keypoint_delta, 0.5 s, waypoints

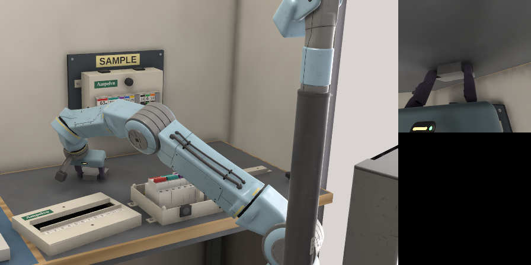R -323 602 1568, 5 88 47, -99 0 12, 56. Base. Camera 621, 1 28 96, 100 -4 0

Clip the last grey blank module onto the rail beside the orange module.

R502503500483500502518500498 B500500500
